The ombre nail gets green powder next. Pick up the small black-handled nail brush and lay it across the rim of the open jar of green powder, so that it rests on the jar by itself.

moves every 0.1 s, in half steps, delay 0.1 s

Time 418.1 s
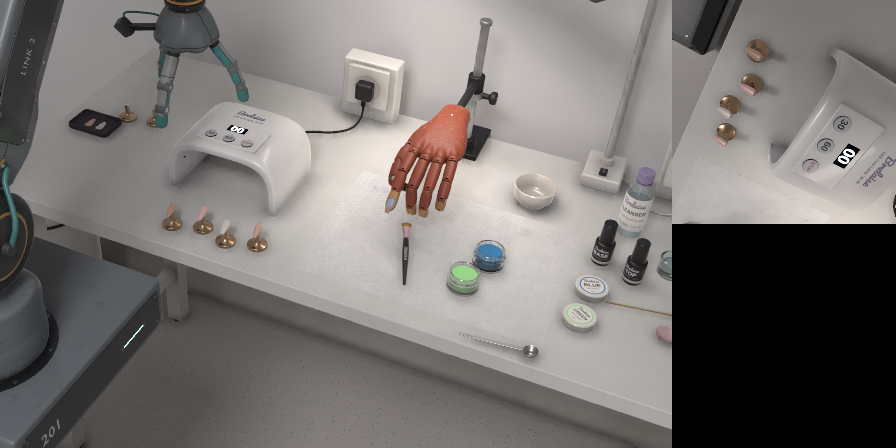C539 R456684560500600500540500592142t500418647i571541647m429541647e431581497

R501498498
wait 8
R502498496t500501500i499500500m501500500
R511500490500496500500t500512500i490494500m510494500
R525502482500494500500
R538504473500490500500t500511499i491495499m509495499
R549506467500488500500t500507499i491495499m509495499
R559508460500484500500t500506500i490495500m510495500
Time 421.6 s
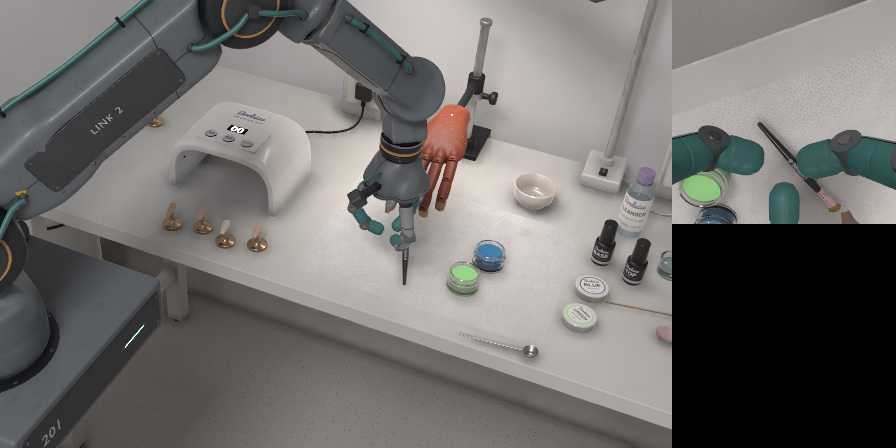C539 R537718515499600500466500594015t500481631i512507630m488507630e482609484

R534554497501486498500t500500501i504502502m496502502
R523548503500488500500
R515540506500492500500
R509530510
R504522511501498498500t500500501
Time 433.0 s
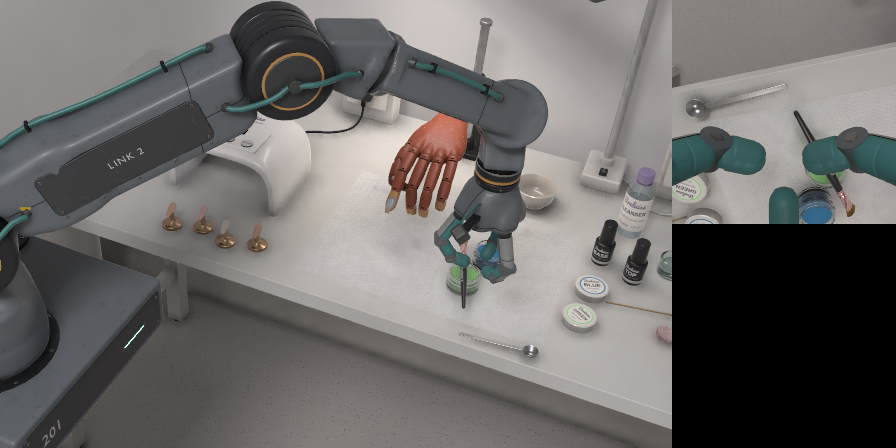C539 R564709493500600500457500591025t500479633i518510633m482510632e494619471

done
